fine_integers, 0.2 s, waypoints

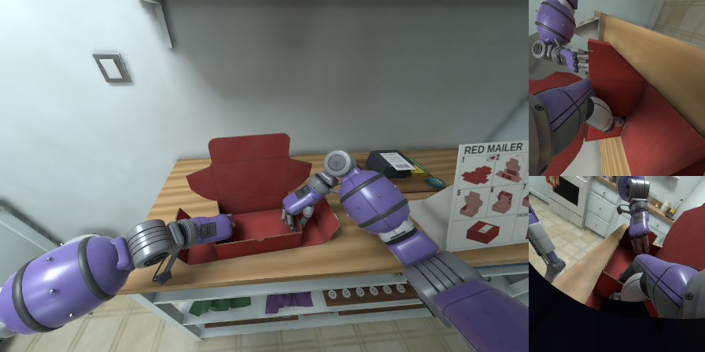R 456 -122 35, -14 -1 -99, -7 100 0, 0, tips 17 40 124, 21 51 125, 2 51 125, -12 50 122. L 483 100 22, 69 3 -72, -6 100 -2, 0, tips 16 -42 124, 20 -53 125, 6 -52 125, -12 -51 121. Base. Head -4 40. Camera 160 -6 489, 76 -5 -64, -7 -100 0
45593,-12155,3473,1074,-29953,23,0,1673,3955,12406,2080,5087,12481,180,5077,12451,-1210,5035,12157,48340,9998,2158,-787,23783,44,0,1602,-4158,12362,2039,-5342,12481,649,-5230,12529,-1194,-5111,12063,0,0,0,-718,6988

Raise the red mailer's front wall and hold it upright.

45806,-12170,3371,1021,-30041,45,39,1722,6655,11156,1932,3588,11831,430,4277,12001,-1208,4834,12057,48272,10109,1483,-749,23542,95,0,2050,-6810,11061,1938,-3747,11735,482,-4531,12132,-1198,-4964,12016,-3,1,0,-718,6987
